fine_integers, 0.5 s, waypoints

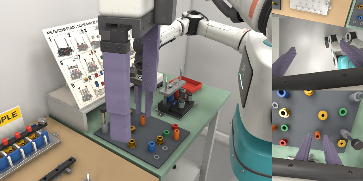R 440 -108 64, 0 0 -100, 95 -33 0, 31. L 330 320 366, 0 0 -100, 0 -100 0, 128. Base. Camera 240 609 549, 27 -84 -47, -95 -31 0
44017,-10784,6393,25574,18246,31,3144,32979,31961,36578,31394,-17,-2,12800,0,0,0

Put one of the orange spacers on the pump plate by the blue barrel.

43985,-10797,3310,25571,18257,30,3143,32983,31959,36577,31395,-17,-3,12800,0,10,-2
